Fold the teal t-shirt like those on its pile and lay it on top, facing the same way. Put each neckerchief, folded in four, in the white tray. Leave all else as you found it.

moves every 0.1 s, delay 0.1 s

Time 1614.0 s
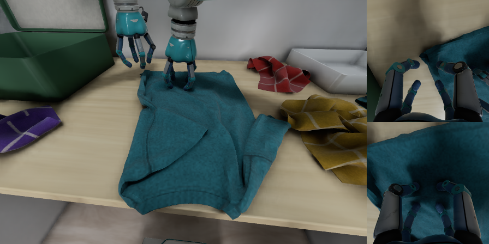C542 R498545348491599511563514423050t500468623i532500623m500532624r468500623e552482290 L466534363499600505587498549048t500531623i531500623m500469623r469500623e420481305 E505542

L502503504501515502500
Rm500501500 L502504504501515501500
L502505504501514501500
L502505504502514502500
L501506504502514502500
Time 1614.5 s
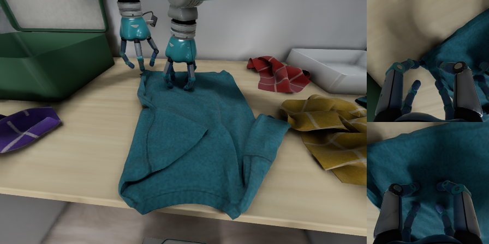C542 R498545348491599511563514423050t500468623i532500623m500532623r468500623e552482290 L467537366498600507598500522048t500531623i531500623m500469623r469500623e423481305 E505542

L501509503501510501500
L501512503500504500500
L501512502
L500511500
L500509499
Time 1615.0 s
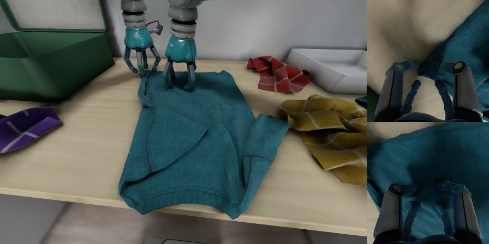C542 R498545348491599511563514423050t500468623i532500623m500532623r468500623e552482290 L468543368498600508600502507048t500531623i531500623m500469623r469500623e426483305 E505542

L500506500
L499503500
hold
Lr499500501
hold
Lt500497500i495500500m500504500r502500501
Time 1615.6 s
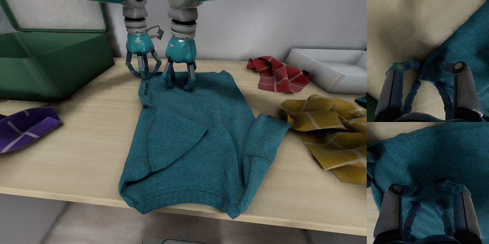C542 R498545348491599511563514423050t500468623i532500623m500531623r468500623e552482290 L468545368498600508600501507048t500531623i531500623m500469623r470500622e427484305 E505542

Rm500502501 Lt500496501i494500500m500505500r503500501
L500502499m500505500r503500501
Lt500495500i494500500m500505500r503500501
Lt500494500i494500500m500505500r503500501
L499502500t500494500i494500500m500505500r503500501
Lt500495500i494500500m500505500r503500501
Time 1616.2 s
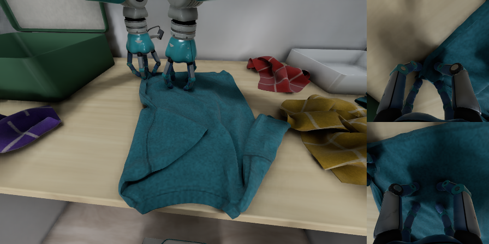C542 R498545348491599511563514423050t500468623i532500623m500531623r468500623e552482290 L468545368498600508600501507035t500524623i523500624m500476623r475500622e427484305 E505542

Lt500494500i494500500m500505500r503500501
Lt500494500i494500500m500505500r503500501
Rm500503500 Lt500494500i494500500m500505500r503500501
Lt500494500i494500500m500505500r503500501
Lt500494500i493500500m500506500r503500501
